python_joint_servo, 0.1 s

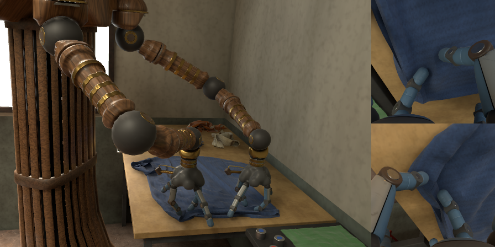R joints 36 66 -119 114 55 -76 36, 469 -50 828, 0 0 -100, 59 81 0, 29, tips 0 -24 179, 146 0 158, 0 24 179, -145 0 157. L joints 30 63 -102 79 65 -75 28, 702 105 816, 0 1 -100, -89 45 0, 31, tips 0 26 176, 143 0 160, 0 -25 176, -143 0 160. Torso joints 457. Base. Camera 769 -1194 1484, -26 93 -26, 96 29 7
right.servo_j([0.623, 1.148, -2.079, 1.992, 0.961, -1.333, 0.620])
right.gripper.move(0.029)
right.move_thumb(0.000, -0.024, 0.179)
right.move_index(0.146, 0.000, 0.158)
right.move_middle(0.000, 0.024, 0.179)
right.move_ring(-0.145, 0.000, 0.157)
left.servo_j([0.529, 1.106, -1.778, 1.386, 1.130, -1.307, 0.496])
left.gripper.move(0.031)
left.move_thumb(0.000, 0.026, 0.176)
left.move_index(0.143, 0.000, 0.160)
left.move_middle(0.000, -0.025, 0.176)
left.move_ring(-0.143, 0.000, 0.160)
torso.move(0.457)
base.move(0.000, 0.000, 0.000)

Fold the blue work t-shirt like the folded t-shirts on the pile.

right.servo_j([0.625, 1.148, -2.082, 1.995, 0.959, -1.333, 0.621])
right.gripper.move(0.019)
right.move_thumb(0.000, -0.020, 0.179)
right.move_index(0.146, 0.000, 0.157)
right.move_middle(0.000, 0.020, 0.179)
right.move_ring(-0.146, 0.000, 0.157)
left.servo_j([0.529, 1.102, -1.780, 1.382, 1.127, -1.301, 0.495])
left.gripper.move(0.041)
left.move_thumb(0.000, 0.031, 0.178)
left.move_middle(0.000, -0.030, 0.178)
left.move_ring(-0.142, 0.000, 0.160)
